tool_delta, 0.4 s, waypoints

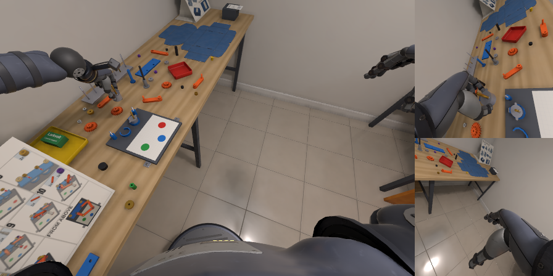R 429 266 320, 0 100 0, -14 0 99, 96, tips 15 -12 123, 21 106 124, 4 106 125, -13 107 122, -28 104 102. L -363 448 514, 0 100 0, 15 0 -99, 18, tips 16 -23 124, 15 -68 125, 7 -45 63, -11 -43 56, -22 -42 51. Base. Camera 1395, 0 83 56, 100 0 0

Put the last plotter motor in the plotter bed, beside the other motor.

R500501501t500500500 L500499500500500500485t501485496i502514496m500500500r500500500l501500500 B422500500
